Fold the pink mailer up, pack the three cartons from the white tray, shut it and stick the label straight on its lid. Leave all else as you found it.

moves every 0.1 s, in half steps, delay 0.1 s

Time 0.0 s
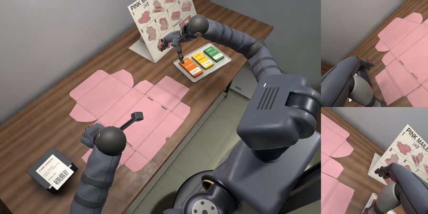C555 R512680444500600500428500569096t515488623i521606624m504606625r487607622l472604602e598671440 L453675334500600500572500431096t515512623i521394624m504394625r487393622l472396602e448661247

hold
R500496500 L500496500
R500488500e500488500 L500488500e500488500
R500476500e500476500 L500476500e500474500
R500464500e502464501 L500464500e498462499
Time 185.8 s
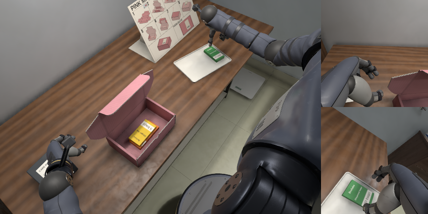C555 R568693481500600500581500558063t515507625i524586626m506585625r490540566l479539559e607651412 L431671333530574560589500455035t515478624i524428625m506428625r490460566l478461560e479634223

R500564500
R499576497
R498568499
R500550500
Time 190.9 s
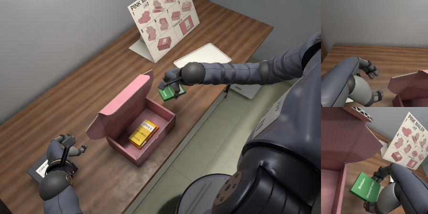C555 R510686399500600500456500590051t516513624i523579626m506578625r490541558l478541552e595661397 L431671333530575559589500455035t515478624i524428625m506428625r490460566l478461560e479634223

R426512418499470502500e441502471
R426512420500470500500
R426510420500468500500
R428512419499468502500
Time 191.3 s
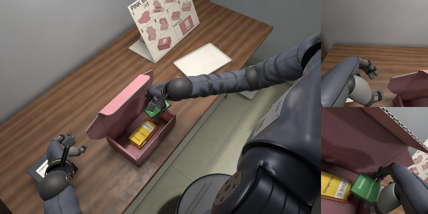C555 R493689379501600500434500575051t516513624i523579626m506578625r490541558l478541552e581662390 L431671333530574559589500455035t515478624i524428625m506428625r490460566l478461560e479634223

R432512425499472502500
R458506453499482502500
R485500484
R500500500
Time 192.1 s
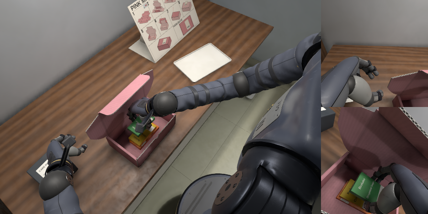C555 R479691364500600500421500561051t515513624i524578625m506578625r490542558l478541552e571660384 L431671333530574559589500455035t515478624i524428625m506428625r490460566l478461560e479634223

R502550501e509504500
R501562503
R502550501
R500532500t501508500i499497500
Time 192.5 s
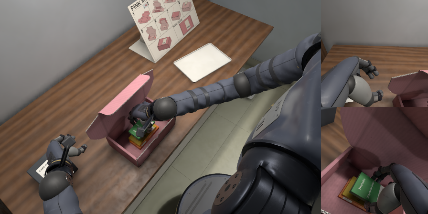C555 R479699364500600500421500561051t514512624i524578625m506578625r490542558l478541552e572661383 L431671333530574559589500455035t515478624i524428625m506428625r490460566l478461560e479634223

R500524500
R502518501
hold
hold
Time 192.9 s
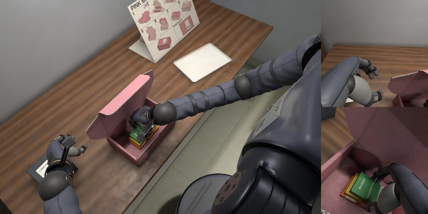C555 R479705364500600500421500561051t515513624i524579625m506578625r490542558l478541552e574662382 L431671333530574560589500455035t515478624i524428625m506428625r490460566l478461560e479634223

R500500500
hold
Rt501504500i500498500m500498500 Lt500509500i500491500m500491500
Rt501500500i501500500m500499500 Lt500516500i500485500m500485500
Rt500499500i500502500m500502500 Li500486500m500486500
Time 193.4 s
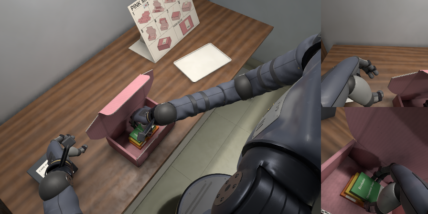C555 R479705364500600500421500561051t515512625i524579625m506578626r490542558l478541552e574662382 L431671333530574560589500455043t515482624i524424625m506424625r490460566l478461560e479634223

Rt500497500i500503500m500503500
Rt500496500i499504500m500504500
Rt500494500i500507500m500507500r500500502l500500502
Rt500496500r500500503l501498503
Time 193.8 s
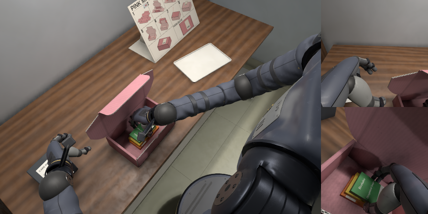C555 R479706364500600500421500561059t515509625i524582625m506582626r490542558l478541552e574662382 L431671333530574560589500455066t515494624i524413625m506413625r490460566l478461560e479634223

Rt500498500r500500504l501498503
Rr500500503l500499502
Rl500500502
R500488500t500501500r500500502l500500502
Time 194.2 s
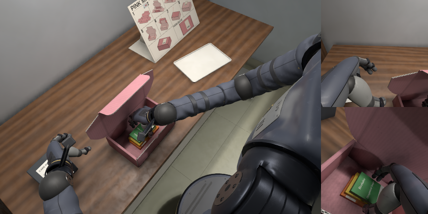C555 R479706364500600500421500561066t515506625i524587625m506587626r490542562l478540555e574662382 L431671333530574560589500455066t515494624i524413625m506413625r490460566l478461560e479634223

R500464500r500500502
R510442507498502504500r500500502l500500502
R525428517494502508500e521496530
R545432535489504514500r500499501l501500502e553500546
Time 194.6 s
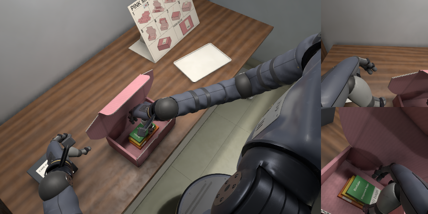C555 R481697365498600499421499561066t515506625i524587625m506587626r490542564l478540558e574662383 L431671333530574560589500455066t515494624i524413625m506413625r490460566l478461560e479634223

R562450555485504522500r500499501e590504552
R574470567482506527500e619504553
R575476570482506529500r500499501e631496550
R576478568480506528500e634484545
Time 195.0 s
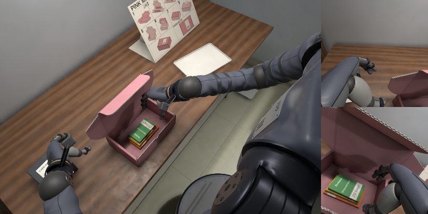C555 R493687376481597488424493565066t515506625i524587625m506587626r490541565l479539559e591662394 L431671333530574560589500455066t515494624i524413625m506413625r490460566l478461560e479634223

R573478569480506528500e634472540
R567478572480506528500e627458537 L498500499506502496500
R556474576478506527500e613446537 L495502502515502492500
R540472584476504526500e589438541 L492502503518502491500
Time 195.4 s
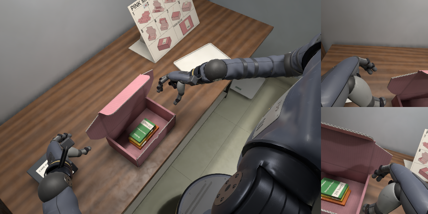C555 R507681391461589475429488569066t515506625i524587625m506587626r490540566l479540559e619657403 L431671333532572562589500454066t515494624i524413625m506413625r490460566l478461560e479634223

R523470591473502523500
R500470596473502520500
R482468596472502517500 L498500499
R456474581474502512500
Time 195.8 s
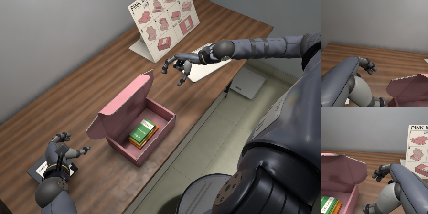C555 R510675410447575460432491573066t515506625i524587625m506587626r490540566l479540559e633643412 L430671333535567566588500453066t515494624i524413625m506413625r490460566l478461560e480635223

R428482556477502502500
R428490530483500498500
R460496509
R491500500498500499500
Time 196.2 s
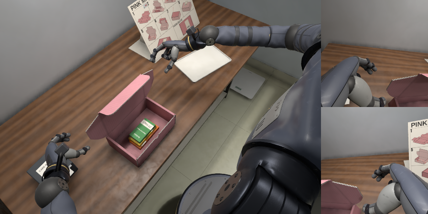C555 R497671420445567450432500574066t515506625i524587625m506587626r490540566l479540559e622639420 L430671333535567566588500453066t515494624i524413625m506413625r490460566l478461560e480635223

R505500498
hold
hold
hold
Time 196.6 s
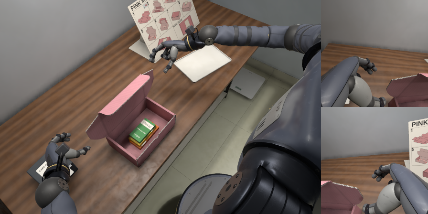C555 R497671420445567450433500574066t515506625i524587625m506587626r490540566l479540559e621639420 L430671333535567566588500453066t515494624i524413625m506413625r490460566l478461560e480635223

R498500499 L499502502
R498500499
hold
hold
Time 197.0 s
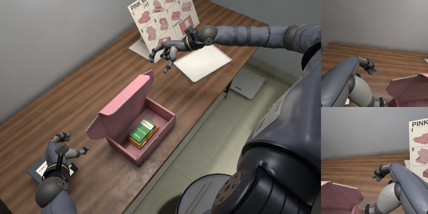C555 R497671420445567450433500574066t515506625i524587625m506587626r490540566l479540559e620640420 L430671333535567566588500453066t515494624i524413625m506413625r490460566l478461560e480636224

hold
R496500494t500504500i500495500m500495500 L505500504t500493500i500505500m500505500
R493500488500502500500 L510500511500498500500
R490500484t500504500i500495500m500495500 L513500515t500494500i500505500m500505500
R489500486t500504500i500495500m500495500 L513500515t500495500i500505500m500505500e497500505
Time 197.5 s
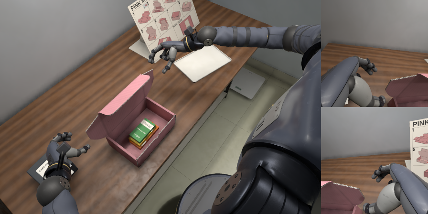C555 R496671419445567450433500574060t515509625i524584625m506583626r490540566l479540559e620641419 L431671334534567566589500454058t515489624i524416625m506416625r490460566l478461560e480636224

R489500486t500504500i500495500m500495500 L513500515i500505500m500505500
R489500486500502500500t500504500i500495500m500495500 L510498516t500496500i500505500m500505500
R490500484t500504500i500495500m500494500 L512498517500498500500t500496500i500505500m500505500
R489500486t500504500i500495500m500494500 L513500515i500505500m500505500
